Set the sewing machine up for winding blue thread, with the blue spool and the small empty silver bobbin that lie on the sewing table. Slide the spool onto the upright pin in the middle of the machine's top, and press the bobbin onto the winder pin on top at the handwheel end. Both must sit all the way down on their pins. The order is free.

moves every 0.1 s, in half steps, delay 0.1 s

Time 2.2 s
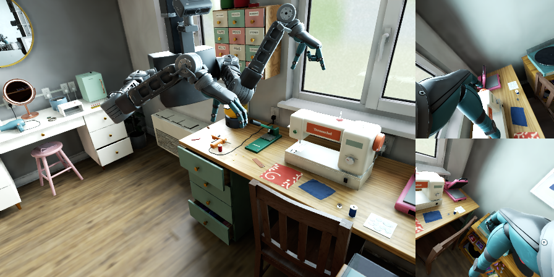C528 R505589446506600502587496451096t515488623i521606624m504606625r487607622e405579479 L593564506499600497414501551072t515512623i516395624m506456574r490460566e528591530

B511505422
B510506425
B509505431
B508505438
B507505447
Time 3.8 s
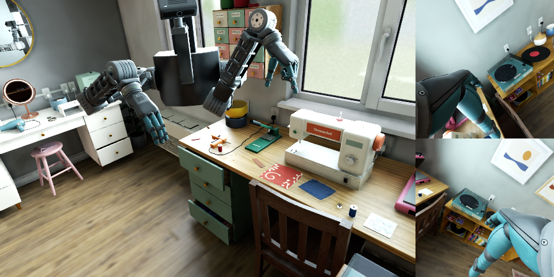C528 R450589434507600500561496421096t515488623i521606624m504606625r487607622e369579506 L554564455498600498441501581072t515512623i516395624m506456574r490460566e501591501

L543564507494484501500t500489501i500512501e540574504
L552578509492478501500t500487500i500514500e551592513
L559590509492474501500t500488500i500513500e559604522
L562594509490470502500t500487500i500513500e566606533
L562596509489466504500t500496500i500502500e570604544
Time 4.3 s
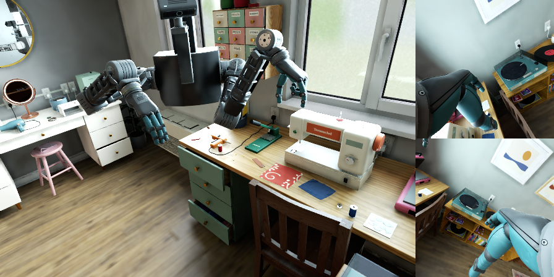C528 R450588434507600500561496421096t515488623i521606624m504606625r487607622e369579506 L565581456498600492429504570047t515496624i515413625m506456574r490460566e512610504

L562592509487466503500t500490500i500509500m500500499r500500499e568598555
L559592509489466501500t500496500i500505500m501500500e565592563
L558590511489464501500i500505500e560580566
L556588510487464503500t500501500i500501500e532564562
L558586508486464504500t500488498i501513498m500500498r500500499e504548552
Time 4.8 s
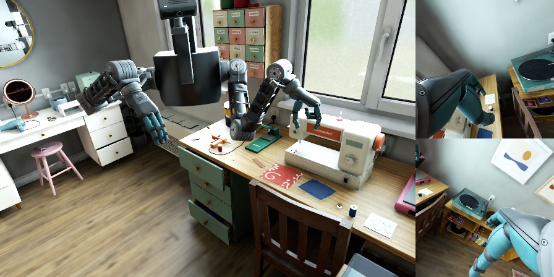C528 R450589434507600500561496421096t515488623i521606624m504606625r487607622e369579506 L581606458500598481410508544031t515485624i515423625m507456574r490460566e529636518

L555586508487464503500t500498500i499500500m499500500r500500501e494540549
L555586508489464501500t500491499i500507499m499500499r500500499e517542555
L555586508487462503500t500504501i500493501m500500501r500500501e545542565
L558586508487462503500i500495501m500500501e563538569
L558586508487464503500e564530567
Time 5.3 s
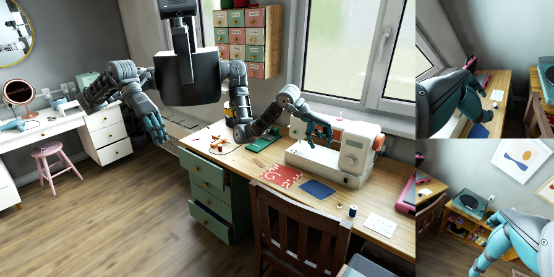C528 R450589434507600500561496421096t515488623i521606624m504606625r487607622e369579506 L596629460505596471401508511021t515479624i515429625m506456573r490460565e534648533

L558590508487464503500e562522563
L558592508487464503500e556514558
L559594507487466503500e531508538
L559596504487466503500e509504520
L557596500489468501500e508502509
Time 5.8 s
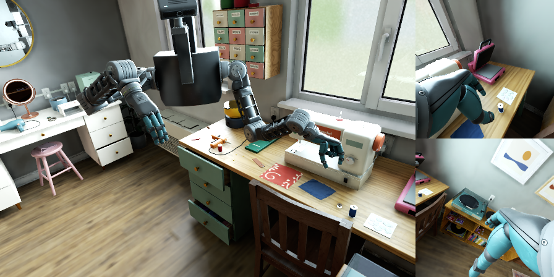C528 R450589434507600500561496421096t515488623i521606624m504606625r487607622e369579506 L612653462513592464403505478028t515483625i515423626m506456574r490460566e548653548

L557596500490470500500e509498502
L557598497492474501500e506496492
L550598489493482502500e510490485
L542594483496490502500
L532576482
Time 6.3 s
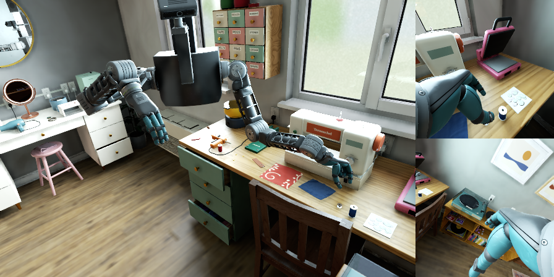C528 R450589434507600500561496421096t515488623i521606624m504606625r487607622e369579506 L627680461521589460411500454028t515483625i515423626m506456574r490460566e550652548

L519556482
L510534488
L505518491
hold
hold
